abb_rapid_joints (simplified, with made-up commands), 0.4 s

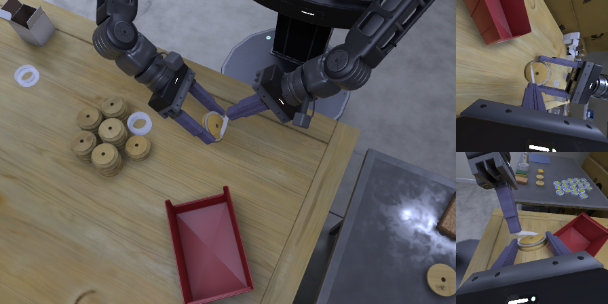R joints 15 52 33 69 2 59 -104, 636 3 225, 2 73 -68, 95 20 25, 68. L joints 5 27 8 104 40 34 -28, 593 33 231, 32 -69 -65, -5 -70 71, 0. Torso joints 541. Camera 936 201 959, -32 -18 -93, -44 90 -2
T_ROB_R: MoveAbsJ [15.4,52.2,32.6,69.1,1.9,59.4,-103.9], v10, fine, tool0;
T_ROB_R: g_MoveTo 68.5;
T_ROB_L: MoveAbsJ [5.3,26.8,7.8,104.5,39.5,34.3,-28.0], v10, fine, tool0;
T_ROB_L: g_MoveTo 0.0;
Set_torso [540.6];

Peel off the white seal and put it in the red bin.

T_ROB_R: MoveAbsJ [15.4,52.1,32.5,69.4,1.9,58.1,-103.7], v10, fine, tool0;
T_ROB_R: g_MoveTo 58.5;
T_ROB_L: MoveAbsJ [9.1,24.7,11.1,107.5,44.5,36.5,-33.5], v60, fine, tool0;
T_ROB_L: g_MoveTo 0.1;
